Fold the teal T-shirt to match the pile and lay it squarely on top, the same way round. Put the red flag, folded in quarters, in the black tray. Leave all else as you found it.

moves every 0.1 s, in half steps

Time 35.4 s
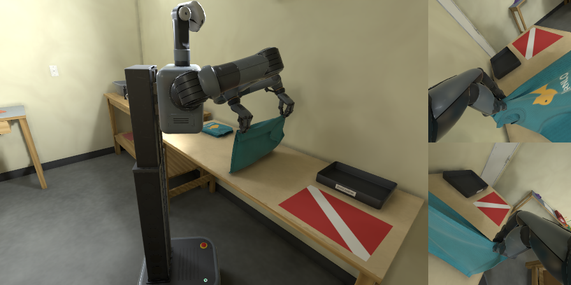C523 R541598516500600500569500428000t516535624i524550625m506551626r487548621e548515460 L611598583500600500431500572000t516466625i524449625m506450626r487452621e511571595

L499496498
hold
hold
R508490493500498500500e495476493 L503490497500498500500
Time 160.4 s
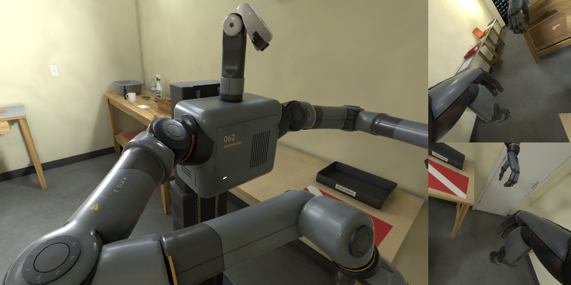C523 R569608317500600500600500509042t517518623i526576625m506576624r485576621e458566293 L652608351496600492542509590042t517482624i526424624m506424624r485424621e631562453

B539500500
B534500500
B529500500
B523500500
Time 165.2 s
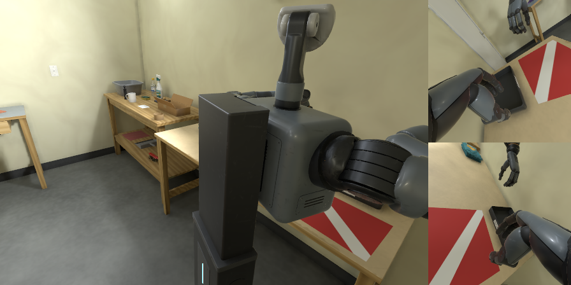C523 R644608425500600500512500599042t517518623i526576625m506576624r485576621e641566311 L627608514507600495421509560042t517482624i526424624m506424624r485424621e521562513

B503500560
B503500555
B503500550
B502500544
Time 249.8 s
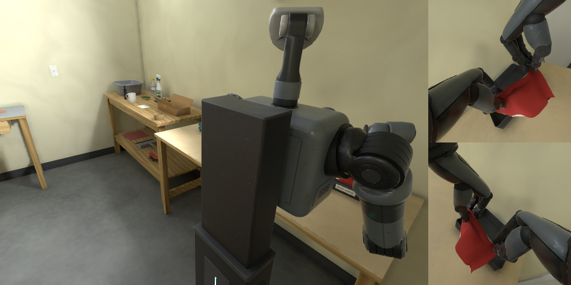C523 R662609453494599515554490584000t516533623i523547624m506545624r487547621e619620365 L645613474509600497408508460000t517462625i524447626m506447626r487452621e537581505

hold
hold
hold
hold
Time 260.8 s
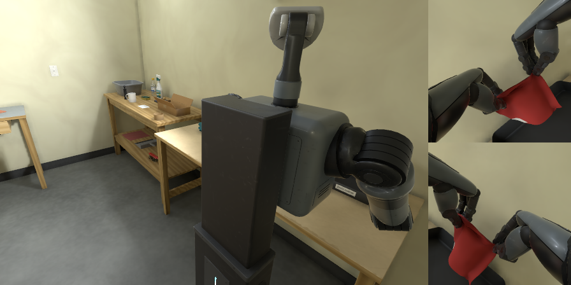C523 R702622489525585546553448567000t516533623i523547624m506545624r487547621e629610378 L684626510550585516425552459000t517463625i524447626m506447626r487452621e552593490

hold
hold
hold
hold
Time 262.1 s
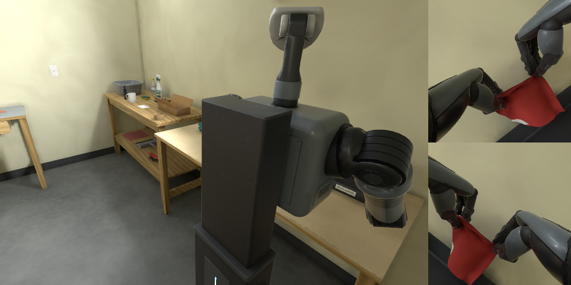C523 R707624493533577554550437560000t516533623i523547624m506545624r487547621e627610381 L689628515559578523432562461000t517462625i524447626m506447626r487452621e557599481

R503526503e493500509 L503526503
R501528504e493502509 L503528501
R501528504e493502509 L501526502
R500526500e493502505 L497524499
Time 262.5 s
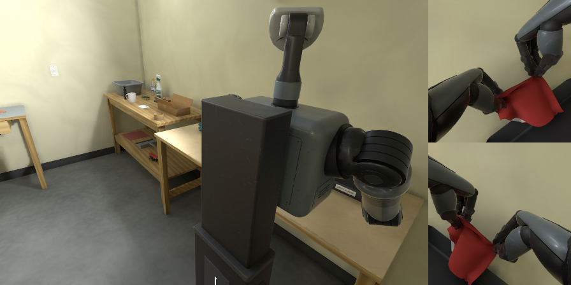C523 R707631494533577554550437560000t516533623i523547624m506545624r487547621e626610383 L690634515559577523433563461000t517462625i524447626m506447626r487452621e560600476

R495522493 L494520496500502500500
R487516488499500503500 L488514492499502503500
R481510484495500504500 L483508485498500505500
R480506482 L481506484498500505500
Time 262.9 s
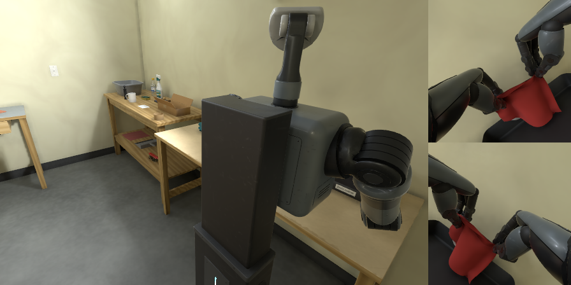C523 R704634491532579553551439561000t516533623i523547624m506545624r487547621e624612381 L687637513557579522431561461000t517462625i524447626m506447626r487452621e557602476

R479508480497500503500 L480508482i498525488
R478510483495498504500 L481508484497500503500
R481510484495498504500 L483510483496502506500
R483510483495498504500 L483510483497502508500
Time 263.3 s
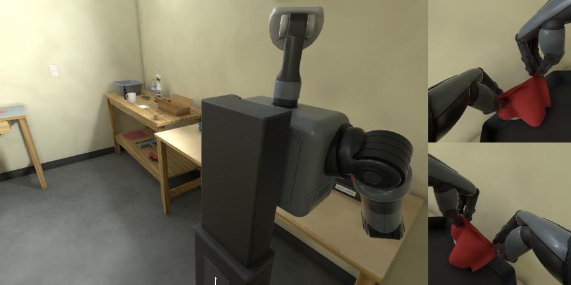C523 R700636487529581551552442563000t516533623i523547624m506545624r487547621e623615375 L683639509555582519429557460000t517463625i524447626m506447626r487452621e552604479

R481512484493498505500e504506473 L483510483497500508500
R481510486495500504500e504504477 L484508487498500505500
R486510486497500503500e500504483 L487508490497502503500
R490508491497500503500 L491506493497500503500
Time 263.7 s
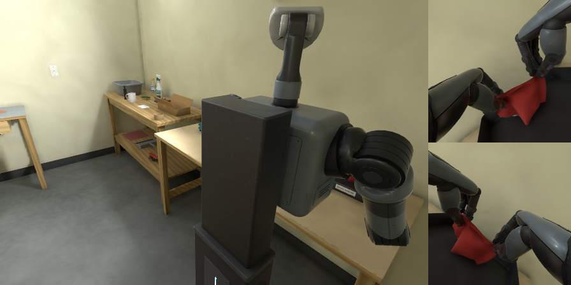C523 R696639484526584548553446565000t516533623i523547624m506545624r487547621e623616371 L679641506551584518426554459000t517462625i524447626m506447626r487452621e548605481

R493504494 L493504494499500503500
R497502497498498501500
hold
R500498500500500500500
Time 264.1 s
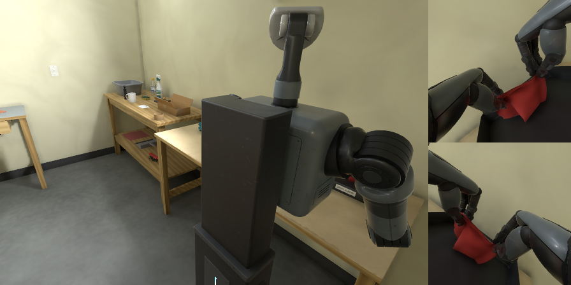C523 R695639483525584547553447566000t516533623i523547624m506545624r487547621e623617369 L679642505551584517426553459000t517462625i524447626m506447626r487452621e548605482

L500500500
hold
hold
R500500500
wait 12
R494500496 L494500496
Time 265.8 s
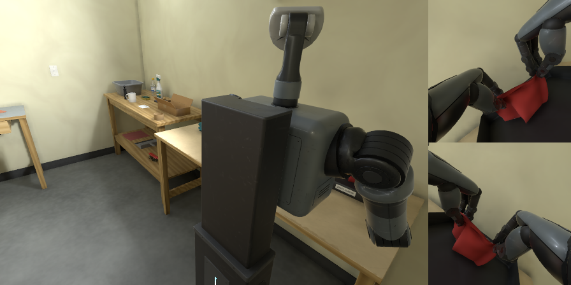C523 R695639483526584547553447566000t516533623i523547624m506545624r487547621e623617370 L679642505551584517426553459000t517462625i524447626m506447626r487452621e548605482

R490502491498500501500 L490500491499500503500
R483502485496500501500 L484500487497500503500
R480500482497502503500 L481498484497500503500
R479502480497502503500 L477500481497498503500
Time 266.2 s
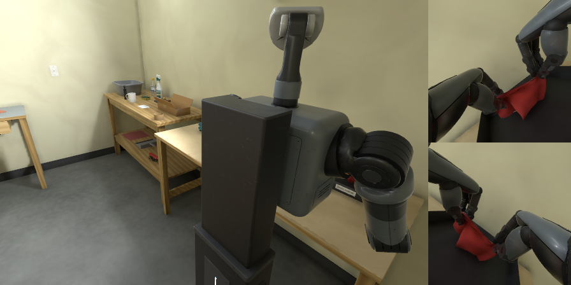C523 R691639480524586545555449566000t516533623i523547624m506545624r487547621e621618367 L675642502549586516425551458000t517462625i524447626m506447626r487452621e545605483

R480502482496500501500 L478500483498498505500
R480506482496500501500 L482504481
R481508484495500504500 L483508483498500505500
R483514483495500504500 L481512486496500506500
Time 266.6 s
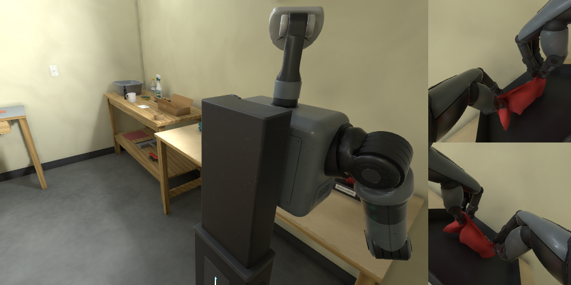C523 R687641476523588543556453568000t516533623i523547624m506545624r487547621e619620363 L670643498546588515423547457000t517462625i524447626m506447626r487452621e541606484

R483516485495500504500 L484512487498502505500
R483520485495498504500 L486516486498502505500
R487516488495498504500 L487516488496500506500
R487520490493498505500 L488518492497500508500
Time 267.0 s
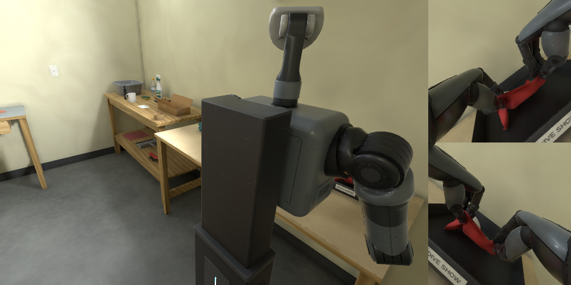C523 R684644473520589540557456570000t516533623i523547624m506545624r487547621e618621360 L667646496542590513421543456000t517462625i524447626m506447626r487452621e538607484

R488524492491498506500 L491520493495502509500e499492509
R493522492493498505500 L493518494495502509500e502492510
R496518495494498507500 L497518497496502506500e502494506
R497514497 L499512498498502505500
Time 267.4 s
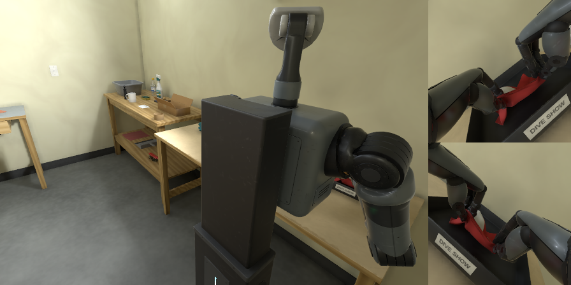C523 R682650472515592535557463573000t516533623i523547624m506545624r487547621e618621358 L666651495537593509418537456000t517462625i524447626m506447626r487452621e539606486

R499508498496500501500 L499508498
hold
hold
hold
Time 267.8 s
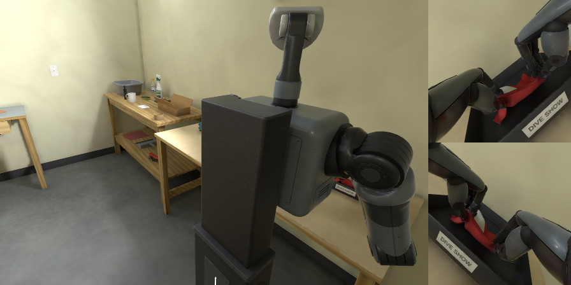C523 R682650471515593534558464573000t516533623i523547624m506545624r487547621e619621359 L666652494536593509418536456000t517462625i524447626m506447626r487452621e539606486

hold
hold
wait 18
R500488500499498503500 L497490499499500503500
R500476500497498503500 L497478499497502503500
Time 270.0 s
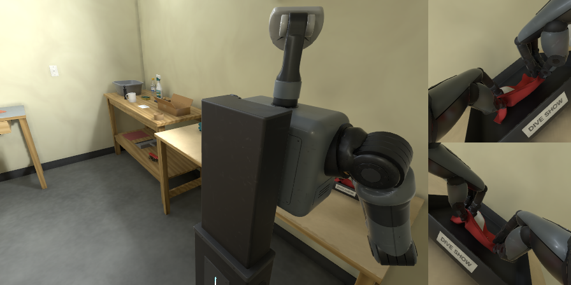C523 R682650471514593534558464574000t516533623i523547624m506545624r487547621e620620358 L665651494536593509418536456000t517462625i524447626m506447626r487452621e539605487

R498462501495498504500 L497466499496502506500
R498452501493498505500 L497458497497502508500
R500450500493498505500 L497454497497502508500
R499450498493498505500 L494456496497502508500
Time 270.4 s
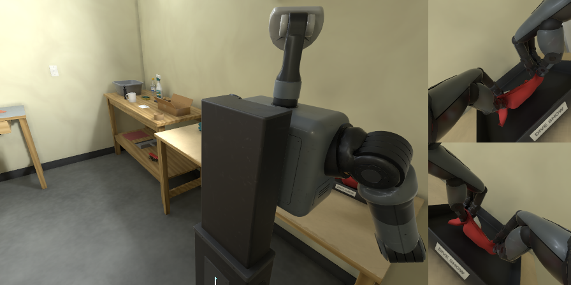C523 R681640471510595530558470576000t516533623i523547624m506545624r487547621e624618359 L665642494531595505415530457000t517462625i524447626m506447626r487452621e539600491

R497450497493498505500 L493456494497502508500
R493452494493498505500 L490456491497502508500
R489456489493498505500 L486458486497502508500e498474522
R483458485493498505500 L481460484497502508500
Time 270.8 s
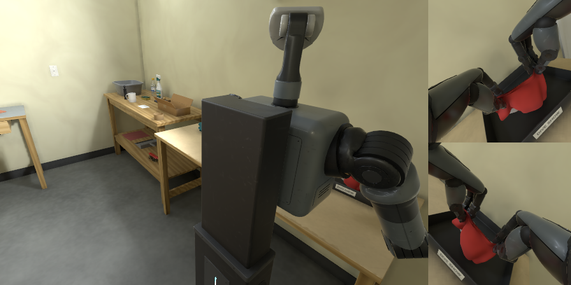C523 R680630470507597525558476578000t516533623i523547624m506545624r487547621e628615360 L662633491526597502413524457000t517462625i524447626m506447626r487452621e539595495

R481458484493498505500 L480458482496502506500
R481458484493498505500 L479460480496502506500
R477466481493498505500 L477466479497500508500
R476474477493498505500 L473474476497500508500
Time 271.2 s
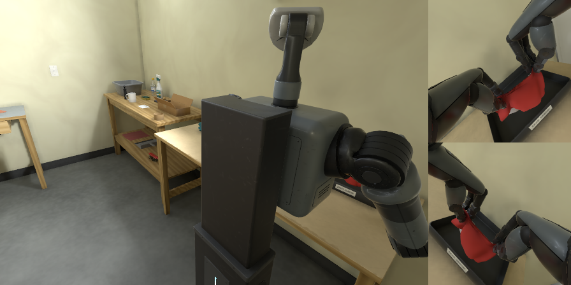C523 R675621466503598521557481580000t516533623i523547624m506546624r487547621e631614359 L657625487521598500411519458000t517462625i524447626m506447626r487452621e538592498

R470484473493498505500 L470486473497502508500
R467494470491498506500 L465494471495502509500
R464500469491498506500 L464498469495502509500
R464502469493500505500 L464502469497502508500e485496506
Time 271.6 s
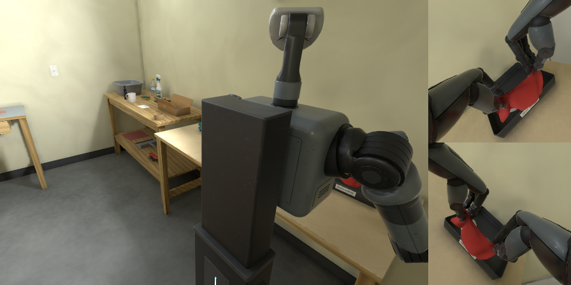C523 R668619459499599516557488581000t516533623i523547624m506546624r487547621e630615355 L650623481515599496410512458000t517462625i524447626m506447626r487452621e534592499

R467510470493500505500 L467510472497500508500
R470516473491498506500 L470518473497500508500
R477522479493498505500 L476522477497502508500
R481524484495500504500 L481522484497502508500
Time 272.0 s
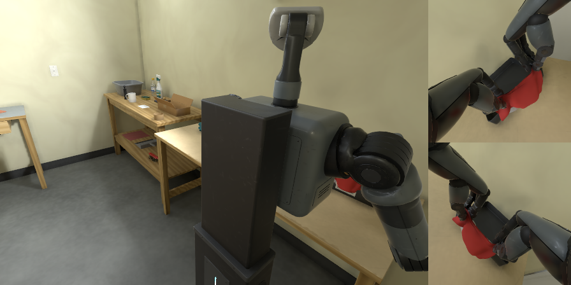C523 R661622454496599511557493582000t516533623i524547624m506546624r487547621e627616351 L643625475510599494409507458000t517462625i524447626m506447626r487452621e531593500

R487518488494500502500 L487518490498500505500
R491512493 L491512493
L496506495
hold
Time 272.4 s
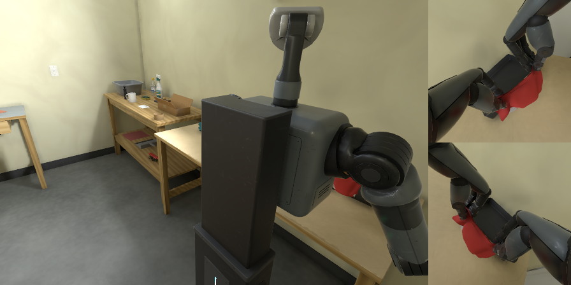C523 R659626452495599508557496582000t516533623i524547624m506546624r487547621e625617349 L641629473507599493409504459000t517462625i524447626m506447626r487452621e530594499

R500500500 L500500500
hold
hold
hold
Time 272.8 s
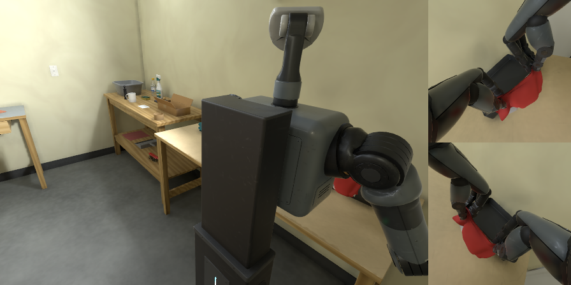C523 R659626452495599509557496582000t516533623i524547624m506546624r487547621e625617349 L641629473507599493409504459000t517462625i524447626m506447626r487452621e530594499

hold
hold
hold
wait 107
R479450480 L477452481
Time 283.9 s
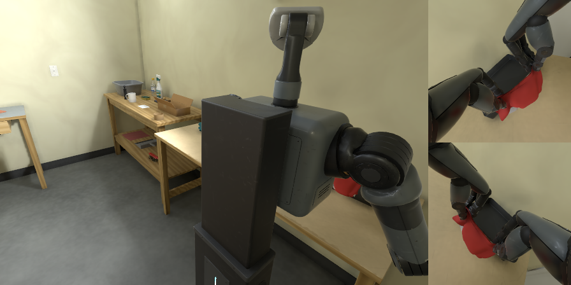C523 R658625451494599508557496582000t516534623i524547624m506546624r487547621e625617349 L640628472507599493409504459000t517462625i524447626m506447626r487452621e530594499

R463418467 L464420469
R497482497 L497480497
R533554528 L533552528e513504495
R506516504 L506516504
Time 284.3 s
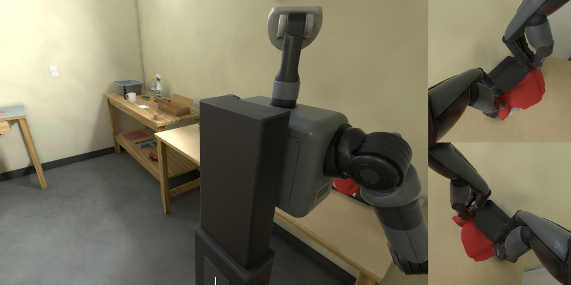C523 R658622451494600508557496582000t516534623i524548624m506546624r487547621e626617350 L640626472507600493409503459000t517462625i524447626m506447626r487452621e531593500

R463452465 L462452468
R487486488500500500500 L486484491500500500500
R535556534 L537556533
R540568536 L540568536
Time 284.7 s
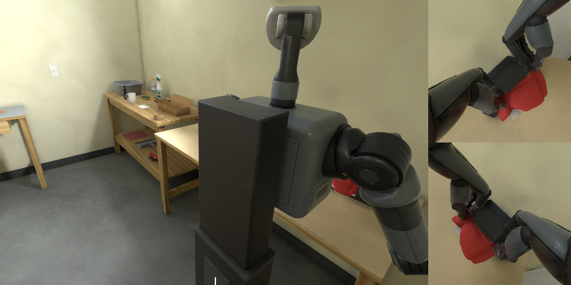C523 R657621451495599509557496582000t516534623i524547624m506546624r487547621e626617350 L639625471507599493409504459000t517462625i524447626m506447626r487452621e531593500

R515542511 L514540514
R495512493 L494512496
hold
R494496496
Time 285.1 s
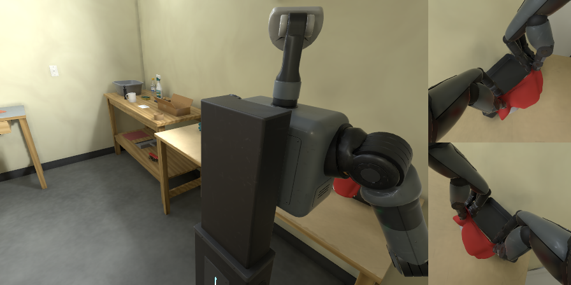C523 R658626451494599509557496582000t516534623i524548624m506546624r487547621e625617349 L640630472507599493409504459000t517462625i524447626m506447626r487452621e530594499

hold
hold
hold
R499498498 L500500500
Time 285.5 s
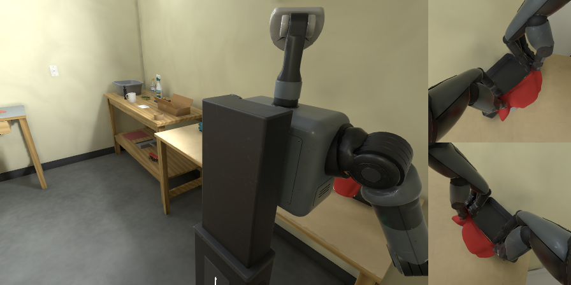C523 R659627452494599508557496582000t516534623i524548624m506546624r487547621e625617349 L641630473507599493409503459000t517462625i524447626m506447626r487452621e530595499

R499498498
hold
hold
hold
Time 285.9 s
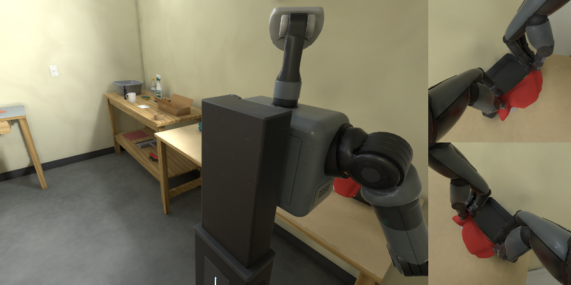C523 R659627452494599508557496582000t516534623i524548624m506546624r487547621e625617349 L641630473507599493409503459000t517462625i524447626m506447626r487452621e530595499

hold
hold
R500500500 L500500500
hold
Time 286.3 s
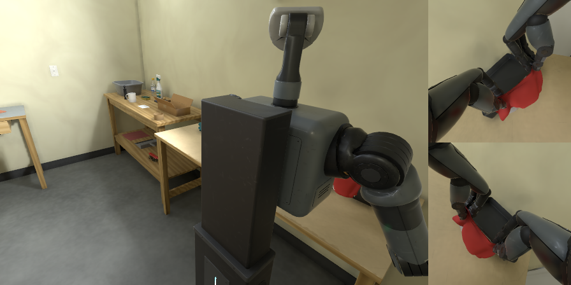C523 R659627452494599508557496582000t516534623i524548624m506546624r487547621e625617349 L641630473507599493409503459000t517462625i524447626m506447626r487452621e530595499

hold
hold
hold
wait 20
R506504504 L506504504
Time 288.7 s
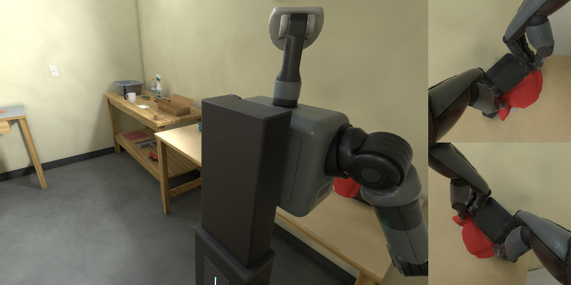C523 R659627452494599508557496582000t516534623i524548624m506546624r487547621e625617349 L641631473507599493409503459000t517462625i524447626m506447626r487452621e530595499

R514508509 L514508509
R524510516498500501500 L521510515499500503500
R527512519 L528512521
R528514521499500503500 L530512522
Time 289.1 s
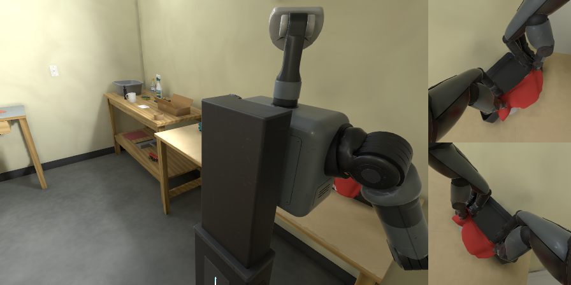C523 R664630456493600507557498582000t516534623i524548624m506546624r487547621e627616352 L646633477506600492409502459000t517462625i524447626m506447626r487452621e534594498

R528514521 L527512519498500501500
R528510523 L525510520e520490501
R528510523501500502500 L526508522
R528510523499500503500 L526508522498500501500
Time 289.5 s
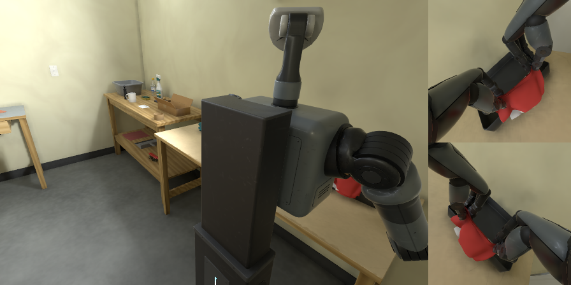C523 R671632461492599507557499582000t516534623i524548624m506546624r487547621e630614357 L652636481505599491409501459000t517462625i524447626m506447626r487452621e538593498

R528510523 L528508521
R528510523 L528510521
R528510521 L527510519498498501500
R528512521501502502500 L525510520
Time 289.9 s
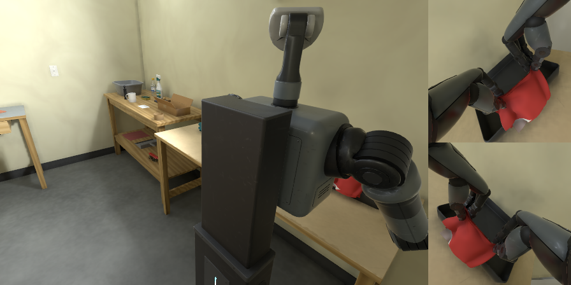C523 R677635466491599506557500582000t516534623i524548624m506546624r487547621e633612363 L658638486504599490409499458000t517462625i524447626m506447626r487452621e544592496

R528516521 L525512520499500498500
R528516521 L523514521
R525516520 L523514519
R523514519502500499500 L520512518
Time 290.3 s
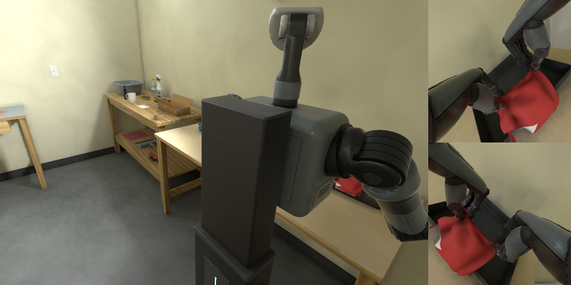C523 R682638470490599506557501582000t516534623i524548624m506546624r487547621e634609368 L663641490504599489409500458000t517462625i524447626m506447626r487452621e548591494

R519512514 L517510515
R514508509 L513506510
R509504507 L509504505499498498500
R504502505
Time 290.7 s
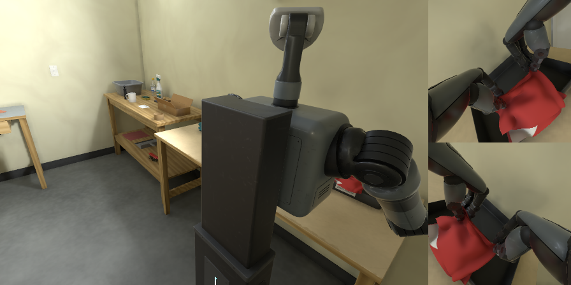C523 R686640472490599507557500582000t516534623i524548624m506546624r487547621e635608371 L666642492505599489409500458000t517462625i524447626m506447626r487452621e551591493

L500500500500500500500
hold
L500500500
hold
hold
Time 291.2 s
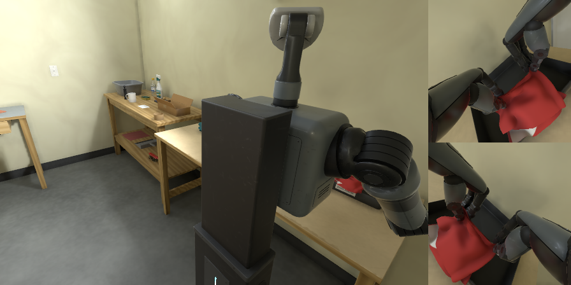C523 R686640473490599507557500582000t516534623i524548624m506546624r487547621e635608371 L666642492505599489409500458000t517462625i524447626m506447626r487452621e551591493

R497498499 L497498499
R497498497
hold
hold
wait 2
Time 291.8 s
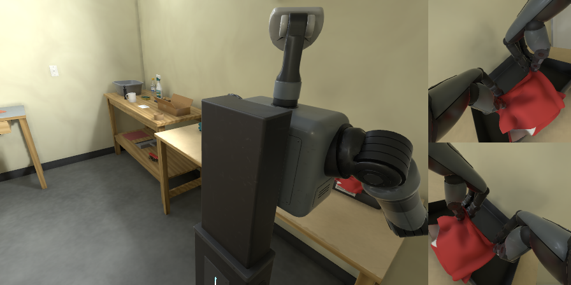C523 R686640472490599507557500582000t516534623i524548624m506546624r487547621e635608371 L666642492505599489409500458000t517462625i524447626m506447626r487452621e551591493

hold
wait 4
R503504503 L503504501
R507510506 L504508505
R507516508 L507514508
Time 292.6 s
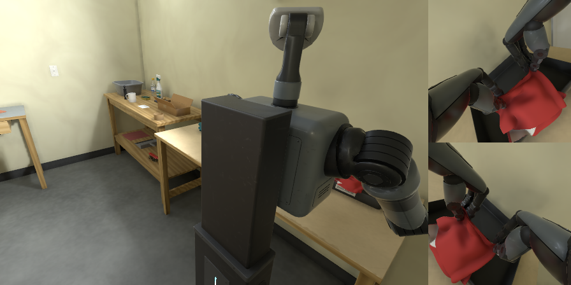C523 R686641473490599507557500582000t516534623i524548624m506546624r487547621e635608372 L666643492505599489409500458000t517462625i524447626m506447626r487452621e551591492

R510518509 L510516509
R513520510 L510518509
R513520510 L512518508
R513518512 L513516510
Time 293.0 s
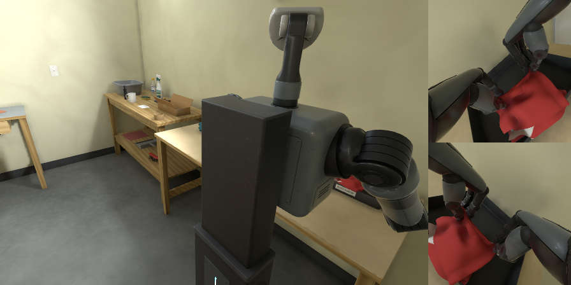C523 R689645475490599507557500582000t516534623i524548624m506546624r487547621e635607374 L669647495505599489409500458000t517462625i524447626m506447626r487452621e554591490

R513518512 L511514511500500500500
R514518514498500501500 L513516510
R514518514 L513516512499500503500
R516516513 L513514512
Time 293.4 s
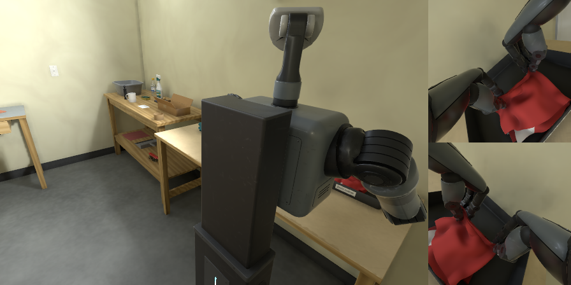C523 R692649478489599506557501582000t516534623i524548624m506546624r487547621e636604379 L671650497504599489409499458000t517462625i524447626m506447626r487452621e558591488

R516516513 L515512511
R517514515500500500500 L513514512
R516514513498500501500 L514512514500500500500
R517512515498500501500 L516512513499500503500
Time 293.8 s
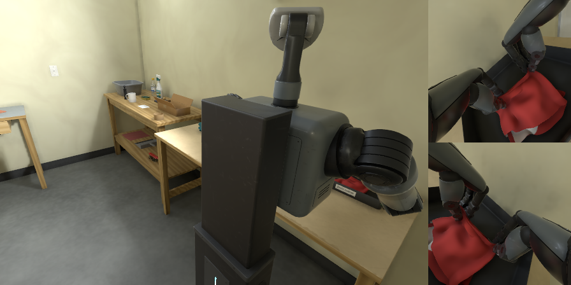C523 R696653481489599505557502582000t516534623i524548624m506546624r487547621e637600385 L675654500503599488409498458000t517462625i524447626m506447626r487452621e563589484

R517512515 L517510515
R516510513498500501500 L516508513
R513508510 L511506511
R508504510 L507504506500500500500
